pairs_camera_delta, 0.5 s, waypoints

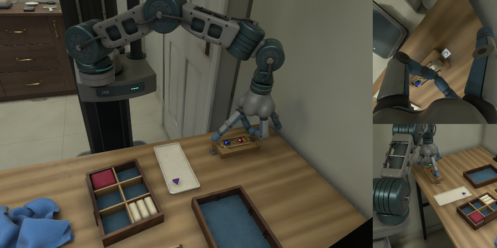R 198 33 764, -6 81 59, 34 57 -75, 6, tips 0 -13 128, 116 0 145, 0 12 128, -119 0 142. Camera 512, 6 -81 -59

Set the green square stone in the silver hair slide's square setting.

position x=-1 y=+9 z=+7 rotation rx=-0.1 ry=+0.1 rz=-0.1 grip=-3 thumb thumb_x=+0 thumb_y=+1 thumb_z=-1 index index_x=+0 index_y=+0 index_z=+0 middle middle_x=+0 middle_y=-1 middle_z=-1 ring ring_x=+1 ring_y=+0 ring_z=+0
